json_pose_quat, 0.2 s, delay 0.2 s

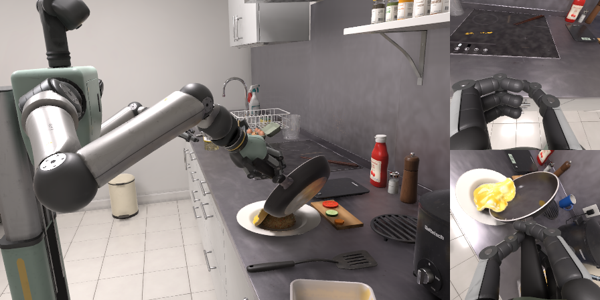R 598 -326 235, 66 33 -67, 74 -40 53, 12, tips 0 -10 144, 23 -9 140, 0 20 146, -23 0 144. L 485 483 156, 84 -6 -54, -7 -100 1, 0, tips 0 0 145, 23 -11 109, 0 -11 108, -23 -11 109. Base. Camera 325 -1168 531, 17 95 -25, 98 -19 -5
{"right": {"position": [0.598, -0.326, 0.235], "rotation": [0.068, 0.736, 0.542, 0.400], "gripper": 0.012, "thumb": [0.000, -0.010, 0.144], "index": [0.023, -0.009, 0.140], "middle": [0.000, 0.020, 0.146], "ring": [-0.023, 0.000, 0.144]}, "left": {"position": [0.485, 0.483, 0.156], "rotation": [0.022, 0.876, -0.025, 0.481], "gripper": 0.000, "thumb": [0.000, 0.000, 0.145], "index": [0.023, -0.011, 0.109], "middle": [0.000, -0.011, 0.108], "ring": [-0.023, -0.011, 0.109]}, "base": [0.000, 0.000, 0.000]}

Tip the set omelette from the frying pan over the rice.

{"right": {"position": [0.608, -0.340, 0.238], "rotation": [0.068, 0.732, 0.539, 0.412], "gripper": 0.000, "thumb": [0.000, 0.007, 0.137], "middle": [0.000, -0.001, 0.137], "ring": [-0.023, -0.018, 0.131]}, "left": {"thumb": [0.000, -0.001, 0.145]}}
